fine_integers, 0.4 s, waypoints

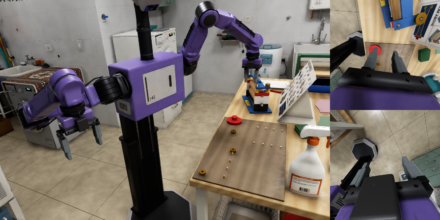R 258 -460 270, 0 0 -100, 0 -100 0, 94. L 313 513 234, 0 0 -100, 97 23 0, 41. Base. Camera 908 -674 661, -68 60 -42, 69 72 -9
25805,-46009,26973,31411,1,3,9400,31313,51257,23433,-19519,-24594,-16,4131,0,0,0

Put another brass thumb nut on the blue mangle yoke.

25827,-46011,26964,31411,3,-8,9400,39377,38249,20228,-20686,-23586,78,4131,1,0,5
